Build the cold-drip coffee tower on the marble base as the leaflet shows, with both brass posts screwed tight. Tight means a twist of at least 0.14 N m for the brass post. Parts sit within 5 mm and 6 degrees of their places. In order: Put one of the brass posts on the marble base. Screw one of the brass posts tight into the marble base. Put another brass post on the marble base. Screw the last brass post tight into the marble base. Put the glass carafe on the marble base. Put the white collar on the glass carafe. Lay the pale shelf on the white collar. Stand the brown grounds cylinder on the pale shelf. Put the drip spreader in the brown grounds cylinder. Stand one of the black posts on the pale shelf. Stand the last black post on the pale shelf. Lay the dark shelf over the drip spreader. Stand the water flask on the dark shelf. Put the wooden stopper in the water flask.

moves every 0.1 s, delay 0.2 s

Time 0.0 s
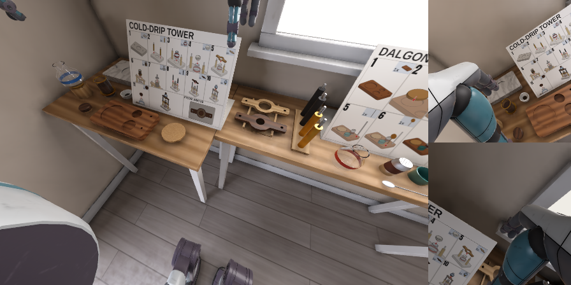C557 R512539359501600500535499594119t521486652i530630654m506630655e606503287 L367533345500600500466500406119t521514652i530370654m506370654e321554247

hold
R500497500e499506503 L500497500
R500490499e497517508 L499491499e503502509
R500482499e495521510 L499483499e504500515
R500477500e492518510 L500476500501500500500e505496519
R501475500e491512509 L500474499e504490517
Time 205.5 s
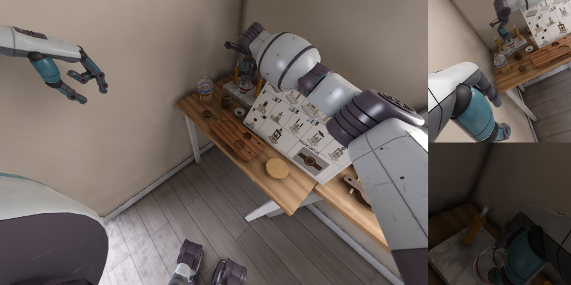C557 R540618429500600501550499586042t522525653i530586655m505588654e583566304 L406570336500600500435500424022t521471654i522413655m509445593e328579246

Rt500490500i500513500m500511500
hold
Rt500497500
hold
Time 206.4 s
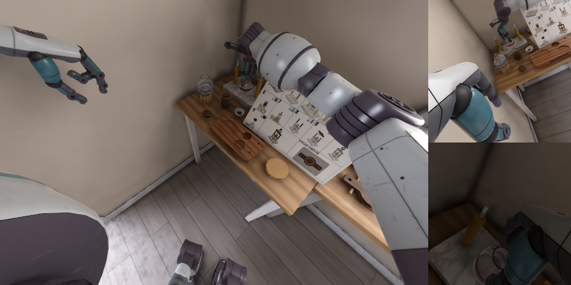C557 R540617429500600501550499586069t522513653i530603655m505603654e583565304 L406570336500600500435500424022t521471654i522413655m509445593e328579246

R498471491500495500500
R494478481500489500500e523493491
R491489470500484500500e533499484
R489500460499482500500
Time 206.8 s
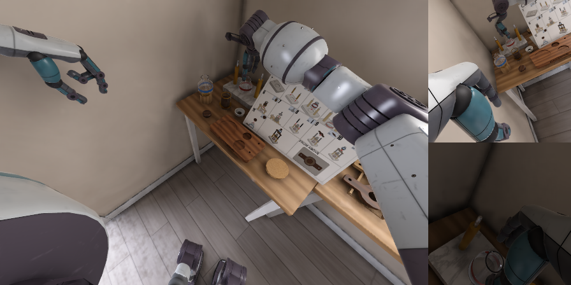C557 R540607426500600501546499589069t522513653i530603655m505603654e589562302 L406570336501600500435500424022t521471654i522413655m509445593e328579246

R487510453499483500500
R485517451499484501500
R485521451499485501500e530516475
R486524453499485501500e526515476
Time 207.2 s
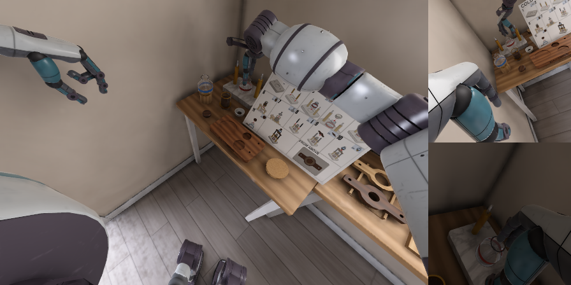C557 R535608410501600501523498597069t522513653i530603655m505603654e603567293 L406570336501600500435501424022t521471654i522413655m509445593e328579246

R488526458499485500500e522515478
R490528467498485501500e517515481
R493527477498487501500
R496524486499490501500
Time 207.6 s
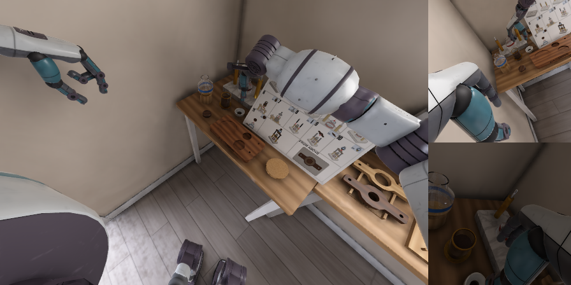C557 R529617392501600501502499600069t522513653i530603655m505603654e612573284 L406570336501600500435500424022t521471654i522413655m509445593e328579247

R497521492499494501500
R498515496
R499510499
R500504500500500500500
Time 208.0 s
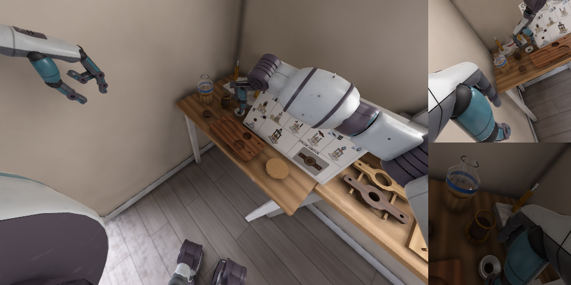C557 R527626386500600500490500599069t522513653i530603655m505603654e614577281 L406570336501600500435500424022t521471654i522413655m509445593e328579247

hold
hold
hold
hold
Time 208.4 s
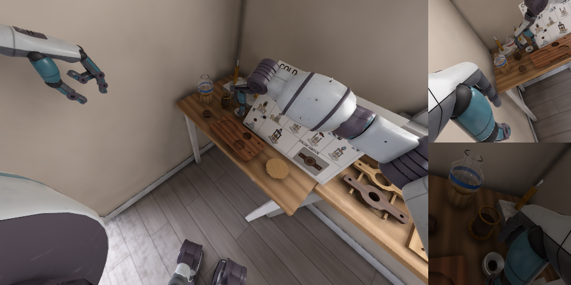C557 R527628386500600500490500599069t522513653i530603655m505603654e614578280 L406570336500600500435500424022t521471654i522413655m509445593e328579247

R499500501
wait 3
R502506500
R504513500
R504518500
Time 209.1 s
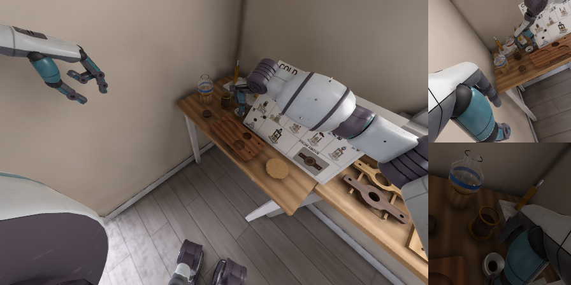C557 R527628386500600500490500599069t522513653i530603655m505603654e614578281 L406570336500600500435500424022t521471654i522413655m509445593e328579247

R502518500e500506497
R501515500e500504498
R500511500
R500506499
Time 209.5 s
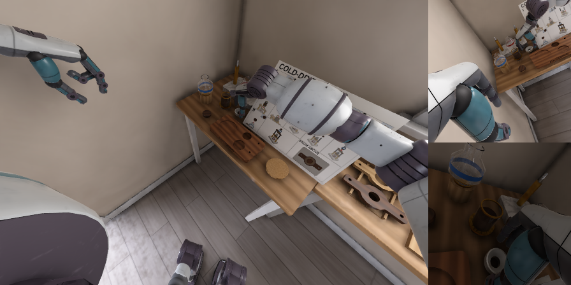C557 R528635386500600500490500599069t522513653i530603655m505603654e614581279 L406570336500600500435500424022t521471654i522413655m509445593e328579246

hold
R500500500
hold
Rt500503500i500499500m500498500
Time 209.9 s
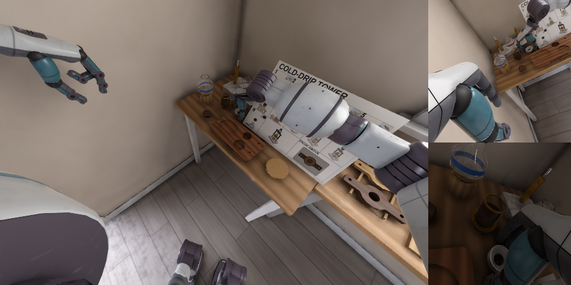C557 R528637386500600500490500599069t522514653i530603655m505603654e614582279 L406570336500600500435500424022t521471654i522413655m509445593e328579247

Rt500506500i500495500m500495500
hold
Rt500505500i500495500m500495500
Rt499504500i500495500m500495500
Ri500495500m500495500
Rt500503500i500494500m500495500
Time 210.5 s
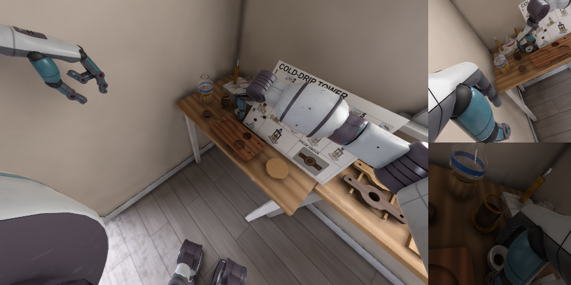C557 R528637386500600500490500599056t522520653i530597655m505596654e614582279 L406570336500600500435500424022t521471654i522413655m509445593e328579247

Rt500504500i500494500m500495500
Ri500494500m500495500
Rt500504500i500494500m500495500
Rt500502500i500498500m501500500
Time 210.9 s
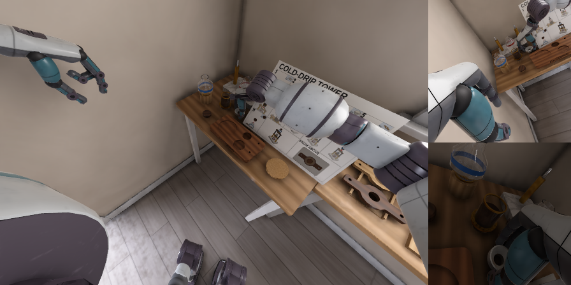C557 R528637386500600500490500599048t521523653i530590655m505591654e614582279 L406570336500600500435500424022t521471654i522413655m509445593e328579247

Rt501508499i500496499m500499499
Rt501513498i500493498m500498499
Rt501515498i500491498m500496499
R500499500t501515498i499489498m500494499
R500491500
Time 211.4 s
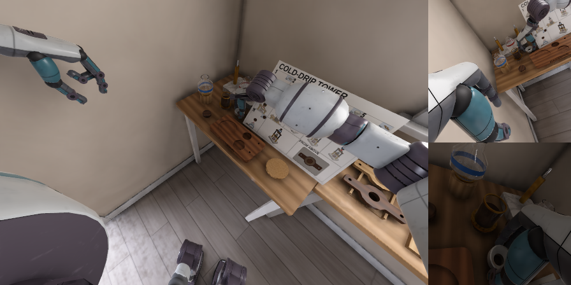C557 R528637386500600500490500599044t521524653i530588655m505590654e614582279 L406570336500600500435500424022t521471654i522413655m509445593e328579247

R501481501
R501470504500501500500t501515497i500490498
R502463509500504500500e499480510
R505457519500510500500e493476517
